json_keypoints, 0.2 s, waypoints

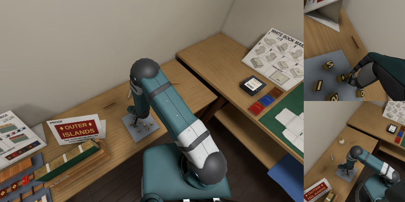R 451 281 41, 14 -12 -98, 66 75 1, 6, tips 15 31 125, 15 61 126, 7 43 72. Base. Head -2 58. Camera 9 171 923, 53 -2 -85, -3 -100 0
{"arm": {"points": [434.3, 295.1, 159.5, 442.3, 271.7, 41.4, 459.2, 290.8, 41.5], "thumb": [15.0, 31.5, 124.5], "index": [15.4, 60.7, 125.6], "middle": [6.7, 43.4, 72.5]}, "base": [0.0, 0.0, 0.000], "head": [-0.034, 1.011]}

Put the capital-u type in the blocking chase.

{"arm": {"points": [415.0, 301.3, 153.1, 443.6, 272.0, 39.8, 454.6, 290.9, 39.8], "thumb": [15.0, 33.8, 124.0], "index": [15.9, 57.8, 125.8], "middle": [6.6, 43.2, 72.8]}}
